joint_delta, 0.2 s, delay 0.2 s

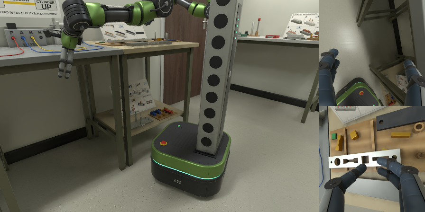R joints 2 -19 135 45 -73 105, 449 -141 993, 49 10 -87, -32 -90 -29, 20, tips 0 -19 145, 12 18 147, -12 18 146. L joints 68 8 80 61 -91 66, 387 587 823, 44 6 -90, 72 -62 31, 126, tips 0 75 145, 12 -74 147, -12 -74 147. Torso joints 679. Base. Camera -309 1108 974, 42 -82 -39, -89 -46 1

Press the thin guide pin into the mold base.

R534529530483427577499t500500500i500500500m500500500 L500500498500500499500
